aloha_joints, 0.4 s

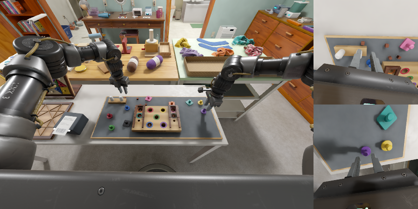R joints 101 38 -122 100 -64 4 60, 521 -317 78, 0 0 -100, 100 1 0, 32. L joints 96 20 -114 67 -71 14 127, 628 239 97, -1 -1 -100, -20 -98 1, 27. Torso joints 696. Base. Head 1 53. Camera 124 1 623, 60 1 -80, 2 -100 0
[1.672, 0.346, -1.991, 1.176, -1.248, 0.242, 2.221, 0.25, 1.762, 0.671, -2.134, 1.749, -1.112, 0.071, 1.043, 0.30, 0.696, 0.000, 0.000, 0.000, 0.015, 0.926]

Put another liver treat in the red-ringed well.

[1.649, 0.331, -1.985, 1.090, -1.257, 0.239, 2.248, 0.25, 1.758, 0.669, -2.135, 1.746, -1.109, 0.069, 1.042, 0.30, 0.698, 0.000, 0.000, 0.000, 0.015, 0.926]
